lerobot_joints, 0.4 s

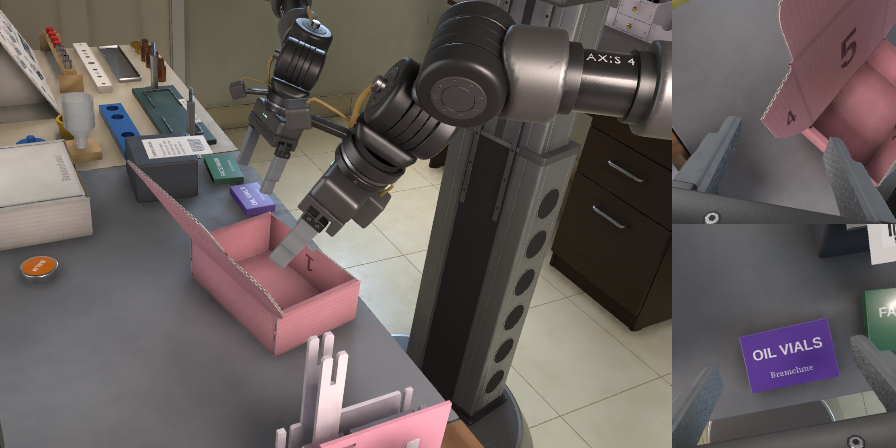R joints -2 39 -62 119 22 -78 59, 298 -240 63, 33 -8 -94, -23 -97 0, 101. L joints 58 41 -71 102 -59 -18 75, 538 168 238, 25 -45 -86, -87 -49 1, 66. Torso joints 898. Base. Camera 962 666 668, -59 -61 -53, -76 65 10
{"right_j1.pos": -2.3, "right_j2.pos": 39.5, "right_j3.pos": -62.0, "right_j4.pos": 118.5, "right_j5.pos": 22.4, "right_j6.pos": -77.7, "right_j7.pos": 59.4, "right_grip.pos": 92, "left_j1.pos": 58.1, "left_j2.pos": 41.5, "left_j3.pos": -70.9, "left_j4.pos": 102.3, "left_j5.pos": -59.4, "left_j6.pos": -18.1, "left_j7.pos": 75.0, "left_grip.pos": 60, "t1.pos": 897.9, "forward.pos": 0.0, "left.pos": 0.0, "turn_left.pos": 0.0}

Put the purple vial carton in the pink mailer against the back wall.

{"right_j1.pos": -5.1, "right_j2.pos": 36.0, "right_j3.pos": -58.3, "right_j4.pos": 109.5, "right_j5.pos": 18.6, "right_j6.pos": -70.1, "right_j7.pos": 60.0, "right_grip.pos": 89, "left_j1.pos": 58.0, "left_j2.pos": 41.5, "left_j3.pos": -70.9, "left_j4.pos": 102.2, "left_j5.pos": -59.3, "left_j6.pos": -18.1, "left_j7.pos": 74.9, "left_grip.pos": 60, "t1.pos": 898.3, "forward.pos": 0.0, "left.pos": 0.0, "turn_left.pos": 0.0}
